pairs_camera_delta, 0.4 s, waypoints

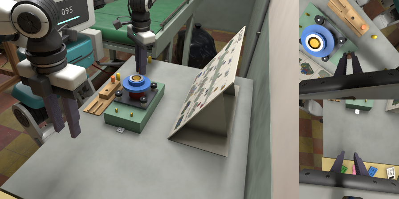R -191 67 548, -2 79 61, 92 25 -30, 35. L -34 -115 932, -2 80 61, -51 -53 68, 16. Base. Camera 577, 2 -79 -61

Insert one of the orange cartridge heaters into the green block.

R: position x=+0 y=+0 z=+0 rotation rx=+0.3 ry=-0.1 rz=-0.4 | L: position x=-1 y=+19 z=+15 rotation rx=+0.3 ry=+0.1 rz=+0.0 grip=-16 | base forward=+0 left=+0 turn_left=+0.0
